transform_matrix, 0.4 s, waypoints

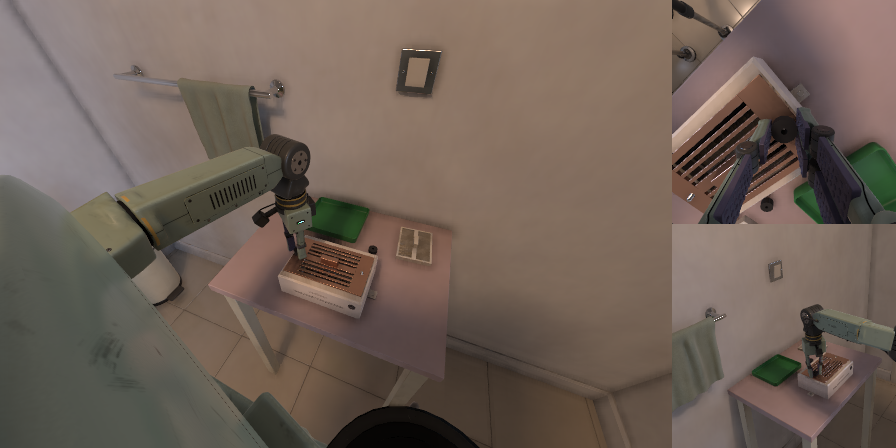R 482 373 100, 0 0 -100, 40 92 0, 25. Base. Camera 221 51 555, 58 45 -68, 62 -79 0
matrix: -0.915 0.403 -0.003 0.482 0.403 0.915 0.003 0.373 0.004 0.001 -1.000 0.100; gripper: 0.025
base: 0.000 0.000 0.000

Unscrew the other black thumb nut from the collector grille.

matrix: -0.960 0.280 -0.004 0.482 0.280 0.960 0.002 0.373 0.004 0.001 -1.000 0.100; gripper: 0.022
